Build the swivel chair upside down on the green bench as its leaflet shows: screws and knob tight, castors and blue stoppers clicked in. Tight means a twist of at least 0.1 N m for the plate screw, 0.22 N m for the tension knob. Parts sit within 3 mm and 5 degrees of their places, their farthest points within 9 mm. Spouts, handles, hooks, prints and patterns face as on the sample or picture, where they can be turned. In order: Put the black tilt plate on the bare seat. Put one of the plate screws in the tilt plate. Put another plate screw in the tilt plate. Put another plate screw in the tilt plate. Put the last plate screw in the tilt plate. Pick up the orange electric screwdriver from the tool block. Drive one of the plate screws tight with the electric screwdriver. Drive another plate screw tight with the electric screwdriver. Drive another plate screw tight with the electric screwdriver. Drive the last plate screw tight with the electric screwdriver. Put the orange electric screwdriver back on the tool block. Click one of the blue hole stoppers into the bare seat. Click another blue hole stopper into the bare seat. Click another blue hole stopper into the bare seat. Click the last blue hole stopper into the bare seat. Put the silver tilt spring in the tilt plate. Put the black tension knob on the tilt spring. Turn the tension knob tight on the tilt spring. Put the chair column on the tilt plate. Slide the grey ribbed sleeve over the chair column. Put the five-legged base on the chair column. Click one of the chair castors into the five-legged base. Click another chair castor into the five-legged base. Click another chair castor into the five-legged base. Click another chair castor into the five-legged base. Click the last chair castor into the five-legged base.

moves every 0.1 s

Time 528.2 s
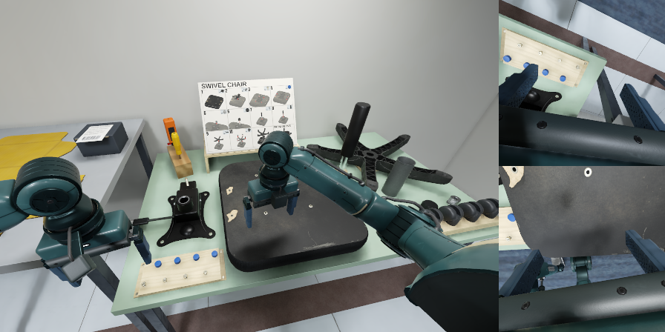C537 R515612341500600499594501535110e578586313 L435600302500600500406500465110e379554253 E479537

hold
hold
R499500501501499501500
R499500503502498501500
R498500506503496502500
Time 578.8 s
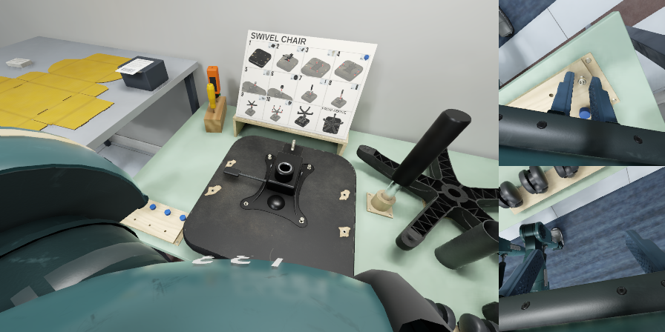C548 R621587226499600499585500448110e608536152 L401641332500600501459499591021e383525293 E532548

hold
hold
L500500500500500500478
hold
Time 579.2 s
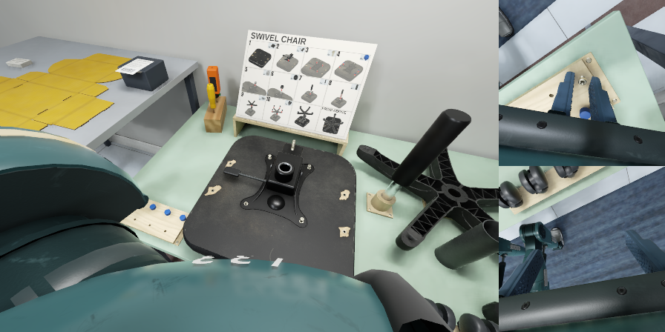C548 R621587226499600499585500448110e608536152 L402642332500600501459499591016e383525293 E532548

hold
hold
L500498500
L500487500
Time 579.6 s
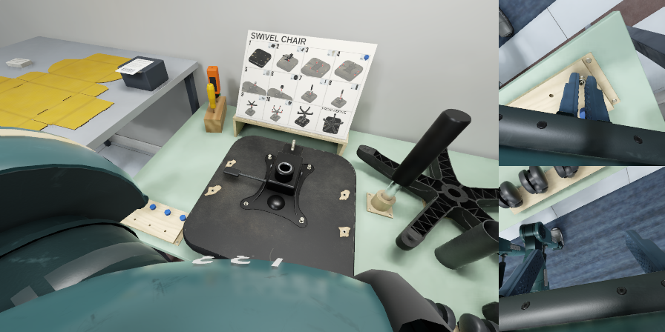C548 R621587226499600499585500448110e608536152 L401641332500600501459499591009e383525293 E532548

L503476500500501500500e496490483
L514467501500505500500
L527463502500509500500
L535461502499511500500
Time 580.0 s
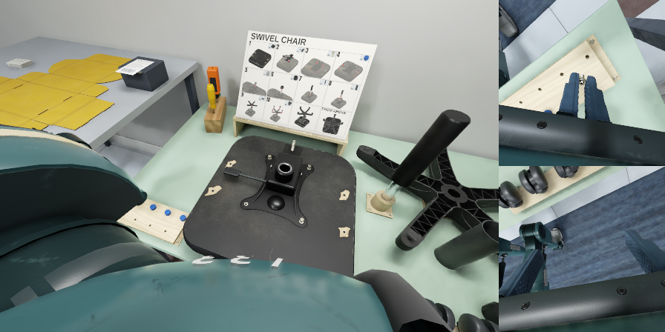C548 R621587226499600499585500448110e609536152 L408629332500600501466499594009e382520286 E532548

L538463501499511500500
L543470501500512500500
L548477500500512500500
L551486499500512500500
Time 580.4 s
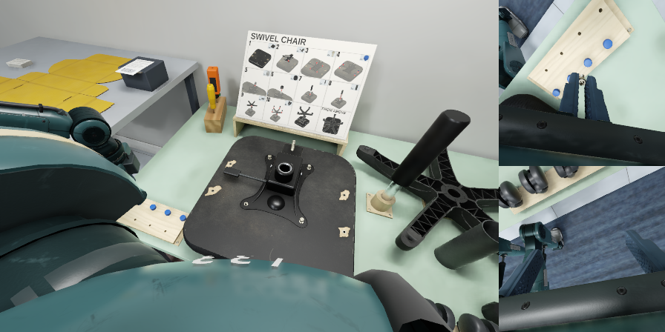C548 R621587226499600499585500448110e608536152 L426615332499600501483499599009e382520287 E532548

L553494499500512499500
L554498499500511499500
L554500498500511500500
L554500498500511500500
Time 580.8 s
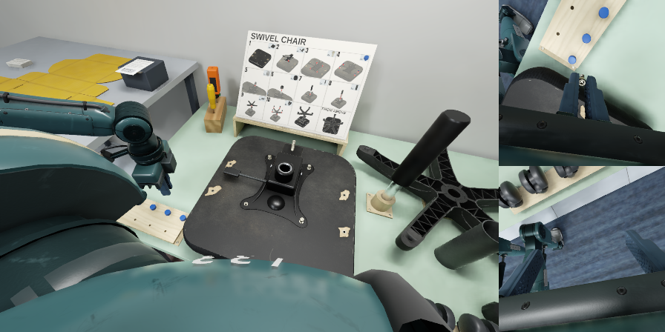C548 R621587226499600499585500448110e608536152 L449613331499600501500499600009e386531302 E532548

L554500498500511500500
L554500498500511500500
L554500498500511499500
L554500498500511499500e544532537
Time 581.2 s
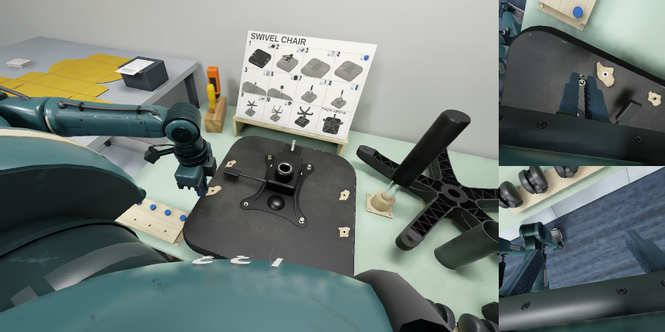C548 R621587226499600499585500448110e608536152 L473613331500600501517499599009e399549320 E532548

L554501498500511500500e548527535
L552502498500511500500
L545505498500510500500
L529511499500506499500
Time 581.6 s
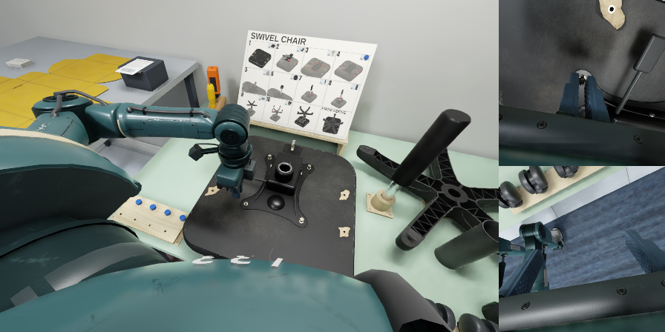C548 R621587226499600499585500447110e608536152 L495614330499600500532500595009e420559332 E532548

L513514499500503499500
L504510500500501500500
hold
hold
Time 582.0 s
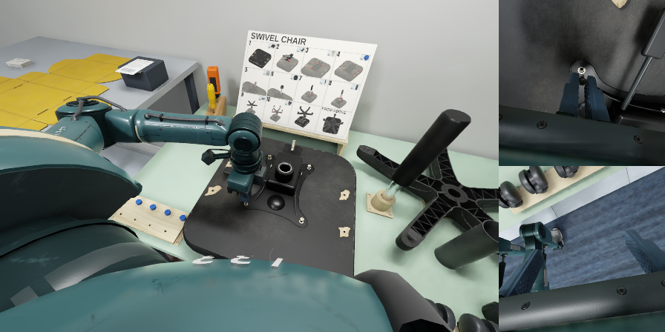C548 R621587226499600499585500448110e608536152 L498618330499600500534500594009e424562333 E532548

hold
L499506499
L499512499
L499512499
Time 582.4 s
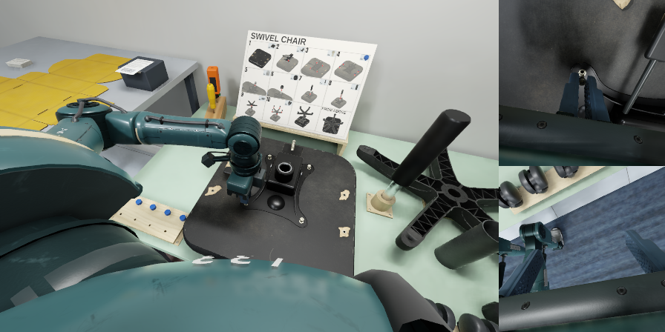C548 R621587226499600499585500448110e608536152 L498621329499600500534500594009e424563333 E532548

L500509500
L500507500
L500506500
L500504500
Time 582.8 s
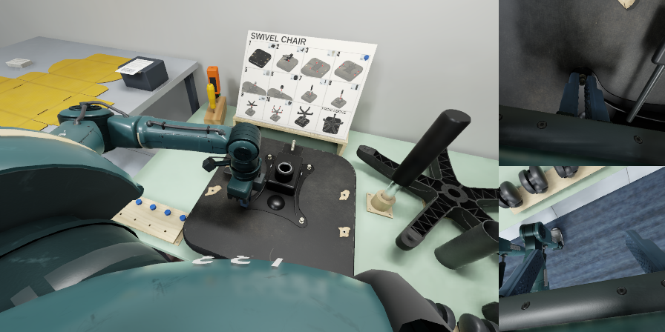C548 R621587226499600499585500448110e608536152 L498624330500600501534500594009e424564332 E532548

hold
hold
L499500499500500500513
hold
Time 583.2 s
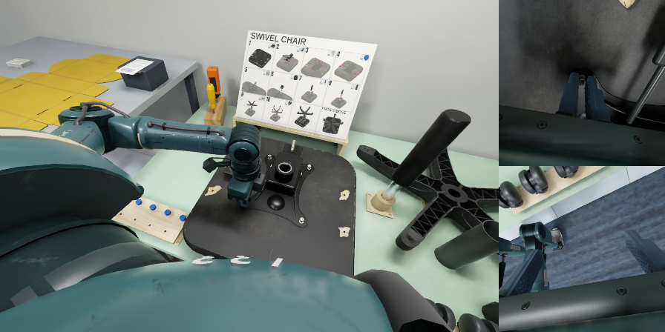C548 R621587226499600499585500448110e608536152 L498624329500600500535500594014e424564332 E532548

L500500500
hold
L500497501500500500540
L500485501500500500540
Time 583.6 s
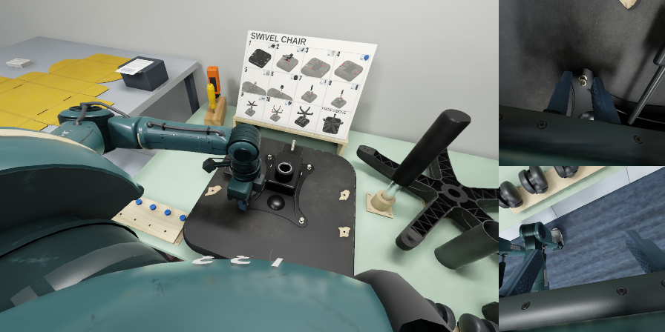C548 R621587226499600499585500448110e608536152 L498624329500600500535500594031e424564332 E532548

L499472500500500500535
L496468501
L494470502
L493472503
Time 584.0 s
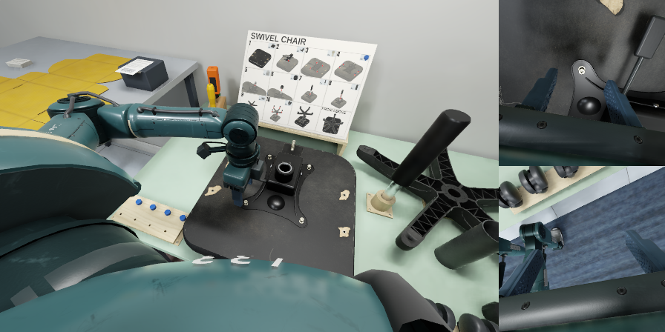C548 R621587226499600499585500448110e608536152 L497611330500600500534500594066e422559333 E532548

L493473503
L493474503
L494478502
L496488501
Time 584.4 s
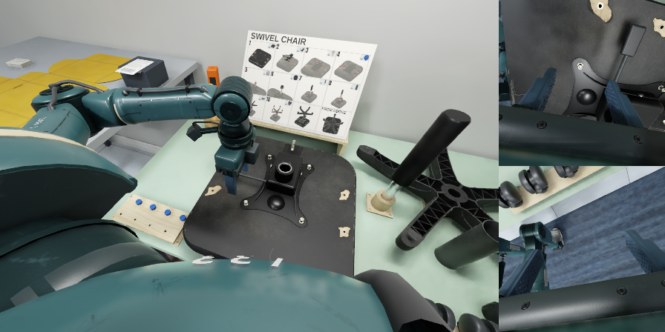C548 R621587226499600499585500448110e608536152 L494600331500600500535500594066e419554333 E532548

L499496500
hold
hold
hold
B499503497
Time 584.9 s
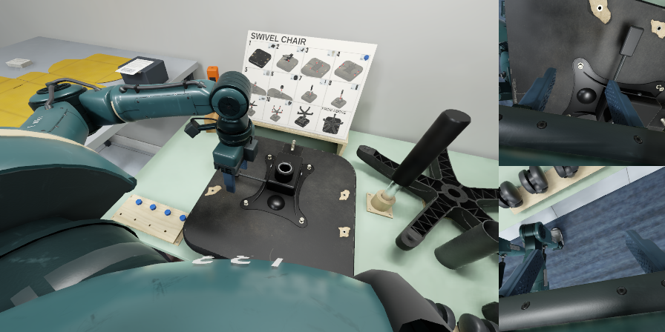C548 R621587226499600499585500448110e609536152 L493599331500600500535500594066e419554333 E532548

B496508493
B493513488
B490518483
B488523478
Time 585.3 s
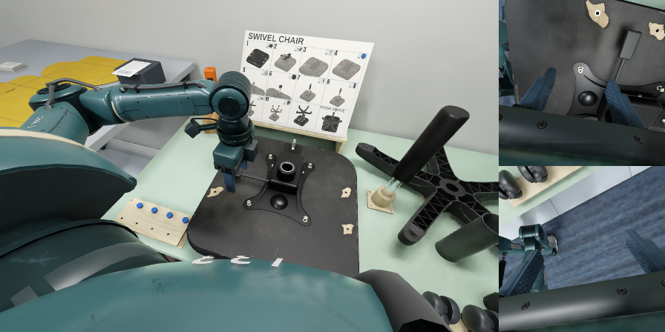C548 R621587226499600499585501448110e610536153 L493599331500600500535500594066e420554333 E532548

B487528474
B485531471
B484534468
B483536466
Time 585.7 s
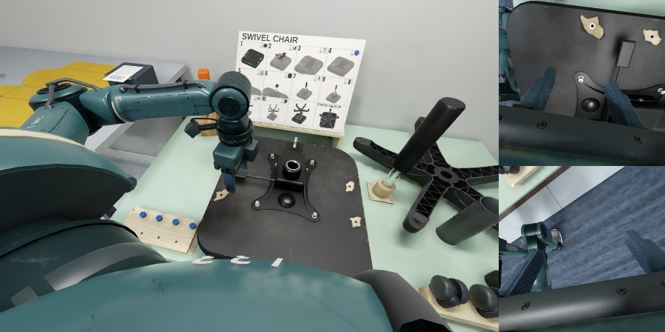C548 R621587226499600499585501448110e612536154 L493599331500600500535500594066e420554332 E532548

B482537465
B482537465
B483536466
B484534468
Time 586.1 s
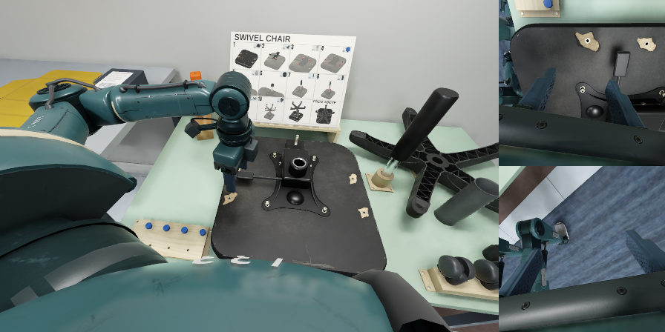C548 R621587226499600499585500447110e611536154 L493599331500600500535500594066e420554332 E532548

R500500500 B484532470
B485529472
B488525476
B490521481
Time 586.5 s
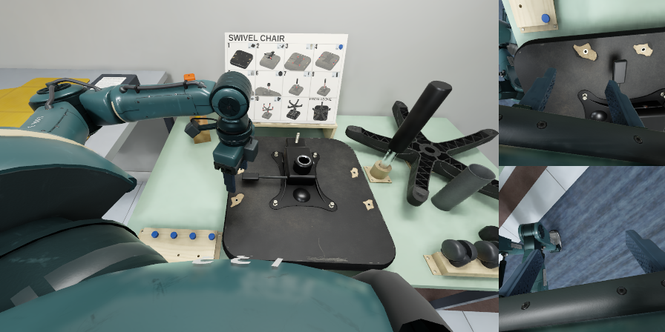C548 R621587226499600499585500448110e610536153 L493599331500600500535500594066e420554333 E532548

B492516485
B495510490
B498505495
hold
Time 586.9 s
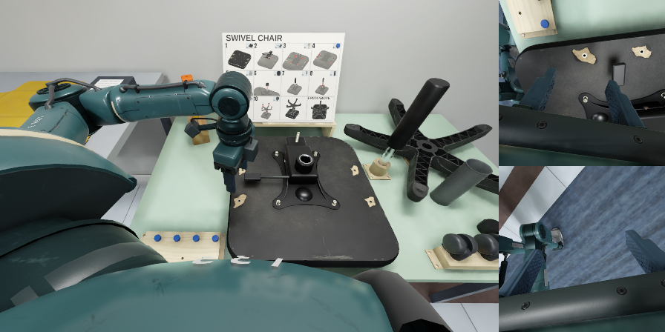C548 R621587226499600499585500448110e608536152 L493599331500600500535500594066e419554333 E532548

hold
hold
hold
hold
L493498512503503502504
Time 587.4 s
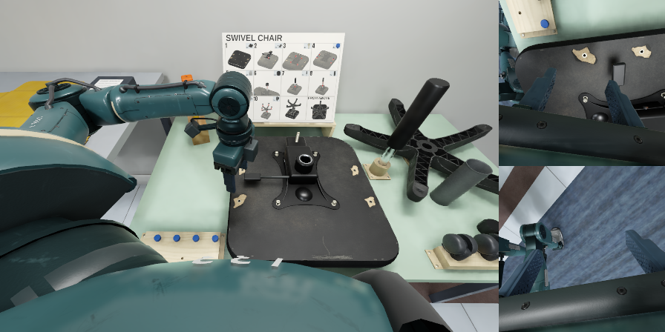C548 R621587226499600499585500447110e608536152 L493599331500600500535500594066e419554333 E532548

L485496526505507504500
L478494538508511506500
L473493546510513507500
L471492551511514508500
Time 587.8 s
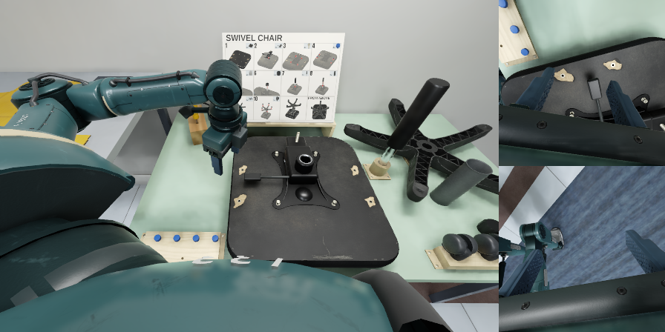C548 R621587226499600499585500448110e608536152 L485597346493599512548493587070e415551331 E532548

L471492551511514509500
L471492551511514509500
L472491551511514508500
L472491551511514508500
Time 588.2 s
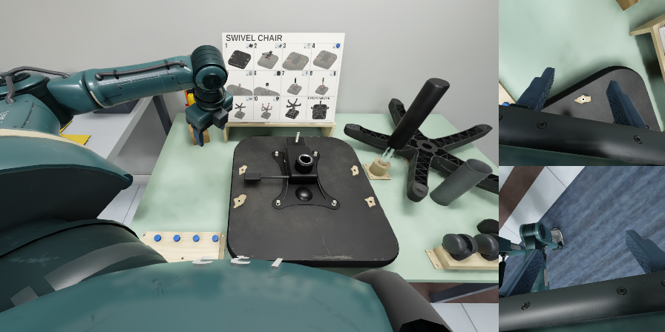C548 R621587226499600499585500448110e608536152 L472593368485594529566488574070e410548329 E532548

L472491551511514508500
L473491550511514508500
L473491550512514508500
L473491551512514508500
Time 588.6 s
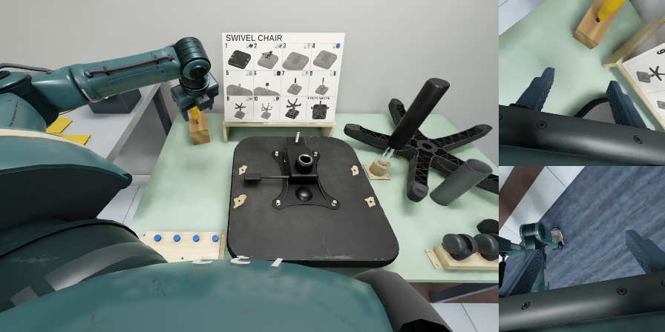C548 R621587226499600499585500448110e608536152 L460589390481586547582487556070e406546326 E532548

L474491551511514508500
L475492551511514508500
L476493550511514508500
L478496551511514508500e501498501
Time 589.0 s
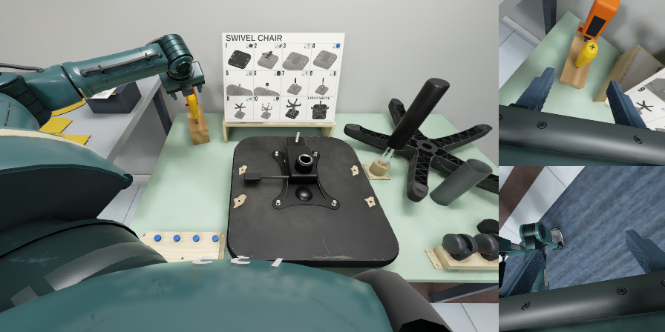C548 R621587226499600499585500448110e608536152 L448586412483575564593490536070e404545325 E532548

L483500551511514508500
L488504550511514507500
L492509547511514507500
L496509536509511505500
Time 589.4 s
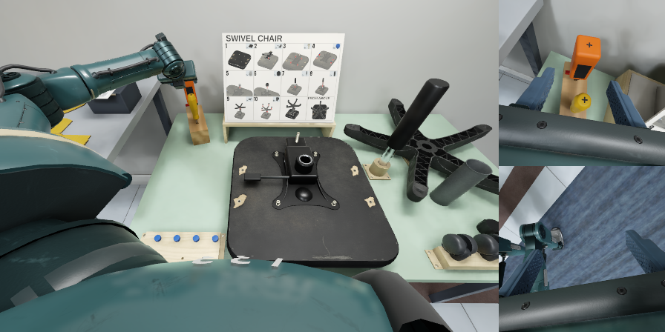C548 R621587226499600499585500448110e608536152 L442587434489562577599498516070e408547328 E532548

L499507523505507503500
L501504511503503502500
hold
hold
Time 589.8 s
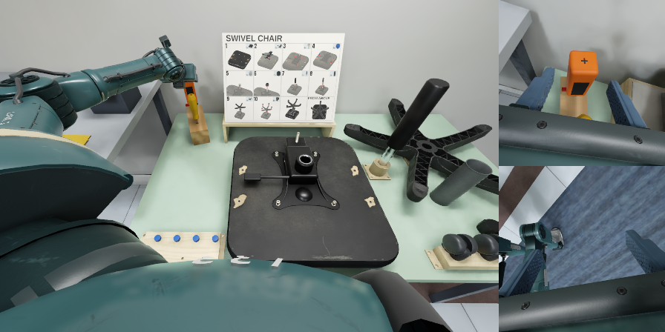C548 R621587226499600499585500447110e608536152 L441589440492558581600501510070e411549329 E532548

L501500500
L500501502500500499492
L499506510
L499512518
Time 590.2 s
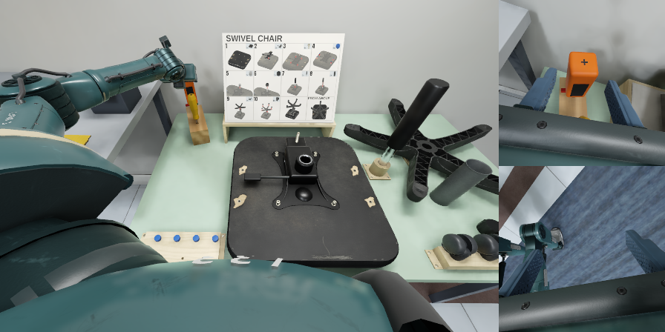C548 R621587226499600499585500447110e608536152 L441590442492558581600500510062e412549330 E532548

L498517525
L497519527
L497516524
L498512518
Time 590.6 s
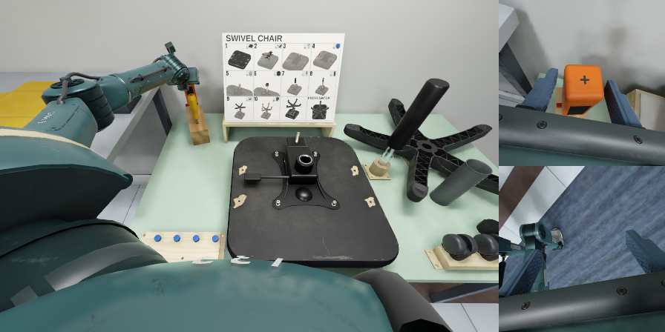C548 R621587226499600499585500448110e608536152 L440598452492558581600500510062e425553336 E532548

L499506510
L500502503
hold
L500500500500500500460
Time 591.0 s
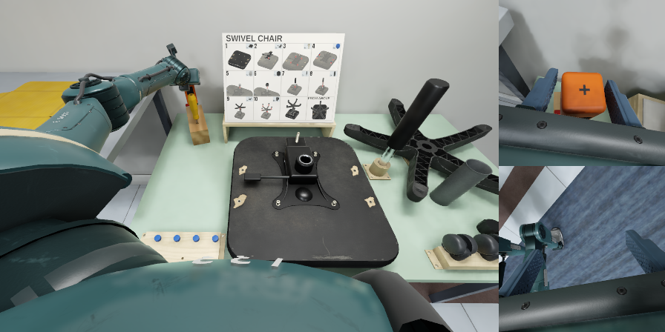C548 R621587226499600499585500448110e608536152 L440599455492558581600500510062e430554338 E532548

L500500500500500500460
L500500500500500500460
L499500500500500500460
L499500500500500500490
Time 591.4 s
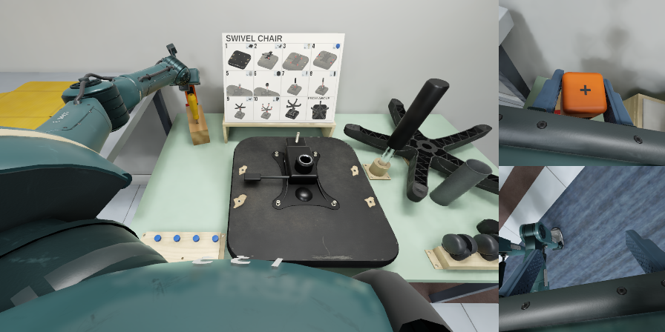C548 R621587226499600499585500448110e608536152 L440599455493558581600499509047e430554338 E532548

L500500500500500501490
L500500500500500501490
hold
hold
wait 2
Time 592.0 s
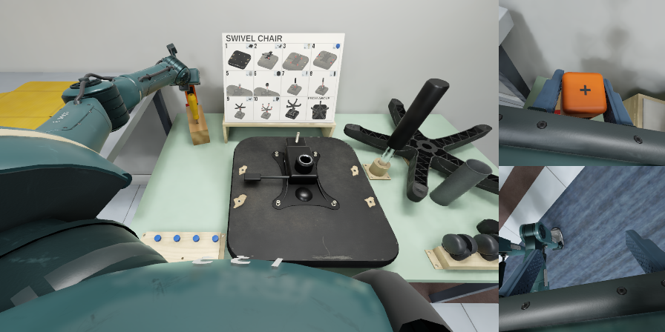C548 R621587226499600499585500448110e608536152 L440599455492558581600500509047e430554338 E532548

L499500500500500500510
L499500500500500500507
hold
hold
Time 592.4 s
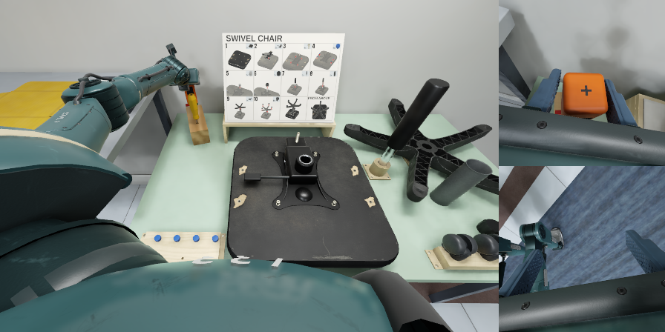C548 R621587226499600499585500448110e608536152 L440599455492558581600500510054e430554338 E532548

L501500500500499500500
L500500500500496500500
L499500499500492500500
L498500499500489500500
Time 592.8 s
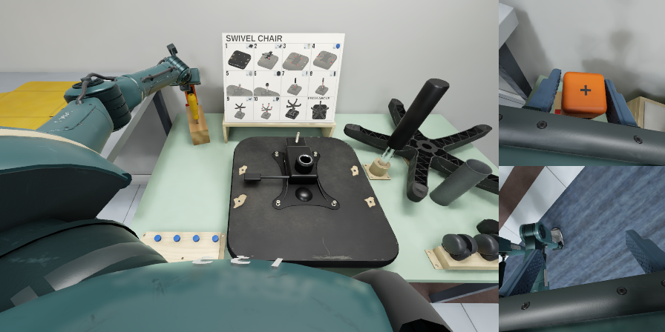C548 R621587226499600499585500448110e608536152 L439599454487558580599500516054e431554338 E532548

L499500500500489500500
L499500500500492500500
L500500500500496500500
hold
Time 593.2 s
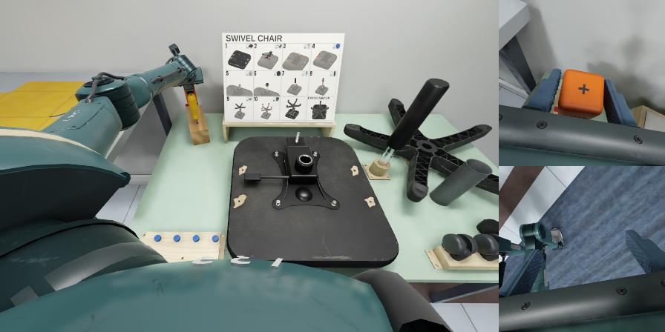C548 R621587226499600499585500448110e608536152 L439599454478558578596499527054e435555339 E532548

hold
L500500500500500501460
L500500500500500501460
L500500500500500500460
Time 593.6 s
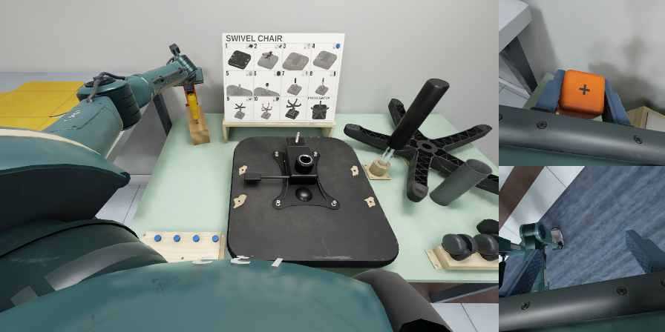C548 R621587226499600499585500448110e608536152 L439599454477558578596500528042e435555339 E532548

L500500500500500499490
L500500500500500499490
L501500500500500500490
hold
